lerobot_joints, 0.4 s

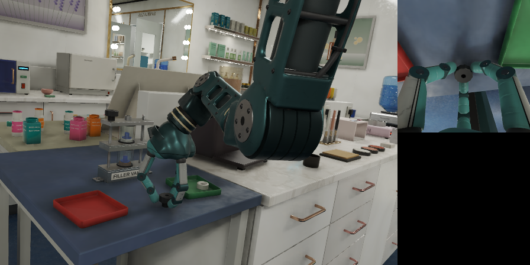R joints 58 6 96 39 -92 106, 323 -258 900, 0 0 -100, -93 -36 0, 29, tips 0 -23 152, 20 11 152, -20 11 151. Torso joints 814. Camera 104 344 1160, 26 -95 -18, -95 -28 11
{"j1.pos": 58.1, "j2.pos": 6.0, "j3.pos": 95.6, "j4.pos": 39.3, "j5.pos": -92.1, "j6.pos": 105.6, "grip.pos": 20, "thumb_x.pos": 0.0, "thumb_y.pos": -23.3, "thumb_z.pos": 151.6, "index_x.pos": 19.7, "index_y.pos": 11.4, "index_z.pos": 151.7, "middle_x.pos": -19.7, "middle_y.pos": 11.4, "middle_z.pos": 151.5, "t1.pos": 813.6}

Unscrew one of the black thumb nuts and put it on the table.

{"j1.pos": 58.1, "j2.pos": 6.2, "j3.pos": 98.3, "j4.pos": 39.4, "j5.pos": -94.3, "j6.pos": 107.5, "grip.pos": 39, "thumb_x.pos": 0.0, "thumb_y.pos": -37.3, "thumb_z.pos": 152.1, "index_x.pos": 31.9, "index_y.pos": 18.5, "index_z.pos": 151.7, "middle_x.pos": -32.0, "middle_y.pos": 18.3, "middle_z.pos": 152.0, "t1.pos": 813.6}
